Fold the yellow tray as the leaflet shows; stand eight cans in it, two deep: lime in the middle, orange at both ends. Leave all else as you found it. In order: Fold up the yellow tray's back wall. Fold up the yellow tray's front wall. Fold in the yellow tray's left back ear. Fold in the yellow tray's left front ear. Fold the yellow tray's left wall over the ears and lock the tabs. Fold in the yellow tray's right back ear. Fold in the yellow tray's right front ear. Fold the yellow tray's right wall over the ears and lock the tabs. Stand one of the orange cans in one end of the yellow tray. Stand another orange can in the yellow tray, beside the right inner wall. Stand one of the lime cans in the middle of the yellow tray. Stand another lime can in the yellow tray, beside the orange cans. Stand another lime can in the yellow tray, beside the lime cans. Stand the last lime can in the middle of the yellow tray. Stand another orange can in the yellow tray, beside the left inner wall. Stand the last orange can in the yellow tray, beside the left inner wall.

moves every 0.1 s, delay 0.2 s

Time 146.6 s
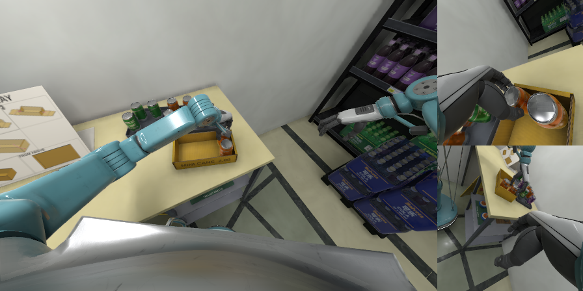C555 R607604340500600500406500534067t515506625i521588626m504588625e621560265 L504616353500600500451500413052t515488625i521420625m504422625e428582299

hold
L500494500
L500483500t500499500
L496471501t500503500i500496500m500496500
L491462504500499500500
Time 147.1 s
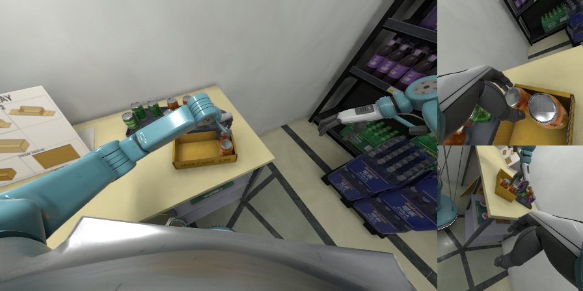C555 R607604340500600500406500534067t515506625i521588626m504588625e621560265 L504614353500600500451500413061t515492625i521416625m504416625e428582300

L479466511500498500500
L465480518500497500500e477486505
L454493523500496500500
L451499524500496500500
L451500524500496500500
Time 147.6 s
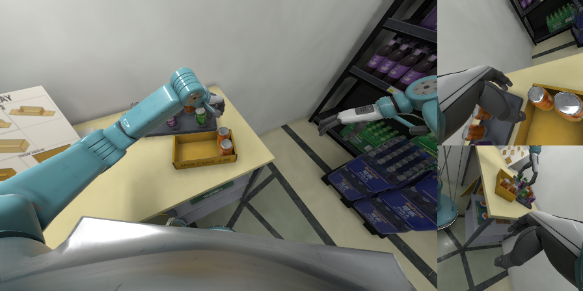C555 R607604340500600500406500534067t515506625i521588626m504588625e621560265 L493600358500600500454500411068t515494625i521412625m504412625e423576303

L451501525500496500500
L451501525500495500500
L451501524500495500500
L451501524500496501500
L451501525500496501500
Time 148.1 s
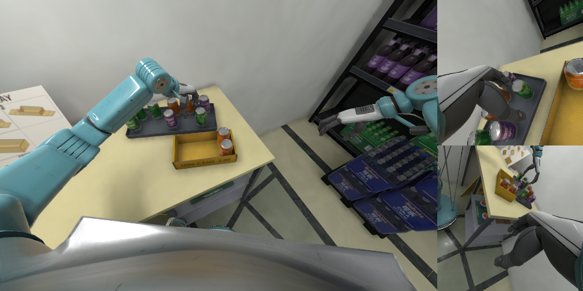C555 R607603339500600500406500534067t515506625i521588626m504588625e621560265 L467600371500600500461500408068t515494625i521412625m504412625e409572300

L451500525500495500500
L451500524500495500500
L452500524500496500500
L452500525500496500500
L452502525501495500500
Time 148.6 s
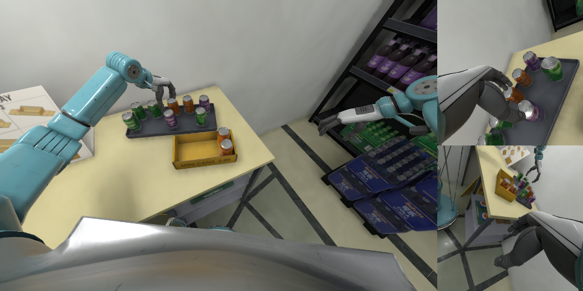C555 R607603339500600500406500534067t515506625i521588626m504588625e621560265 L441600384500600500468500405068t515494625i521412625m504412625e401568299

L453505524501495501500
L462512519500496501500
L476517512
L489516505
hold
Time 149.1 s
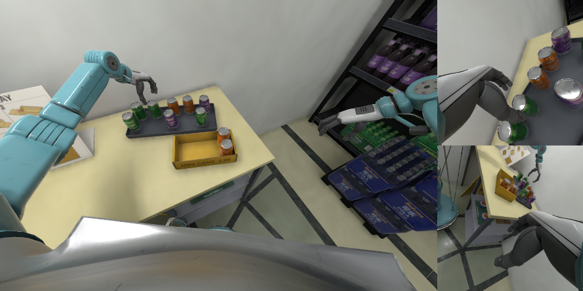C555 R607603339500600500406500534067t515506625i521588626m504588625e621560265 L419604395500600499475499403068t515494625i521412625m504412625e402562302

hold
L500500500
hold
L500502501
L501509501
L502517501t500498500i500503500m500503500
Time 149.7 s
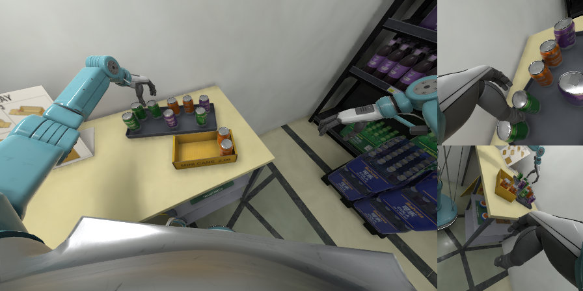C555 R607603339500600500406500534067t515506625i521588626m504588625e621560265 L417607396500600500475500403068t515494625i521412625m504412625e403563302

L502522501t500493500i500509500m500508500
L501520501t500489500i500512500m500512500
L501513500t500489500i500512500m500512500
Lt500490500i500511500m500512500
Lt501503500i500499500m500502500
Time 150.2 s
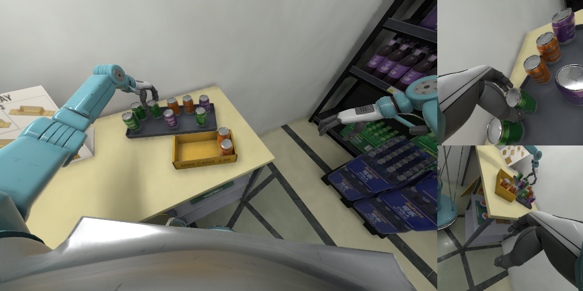C555 R607603339500600500406500534067t515506625i521588626m504588625e621560265 L418615397500600500475500403055t515489625i521419625m504419625e405565302

Lt501491499i499505499m500501499
Lt502478496i499512498m501504498
Lt502469493i499518496m501508497
hold
L500494500t502470492i500521495m500511497
